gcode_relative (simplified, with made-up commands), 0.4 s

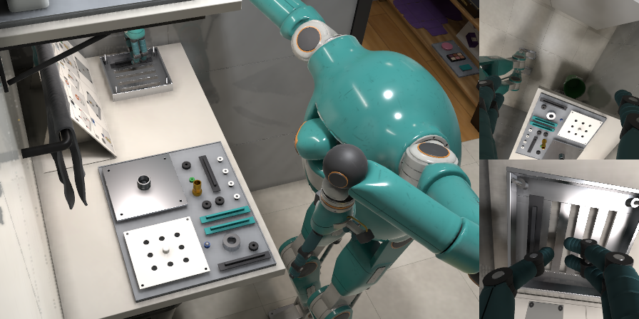R 388 -643 66, -3 -1 -100, -11 99 -1, 11, tips 0 -14 146, 12 14 147, -12 14 147. L 339 320 320, -1 0 -100, 96 26 -1, 126, tips 0 75 145, 12 -74 147, -12 -74 147. Base. Camera 849 885 1350, -33 -59 -74, -90 42 6

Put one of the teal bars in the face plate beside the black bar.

T1 G91 G1 X-3.9 Y105.7 Z9.1 A0.4 B-0.6 C29.6 S11.9
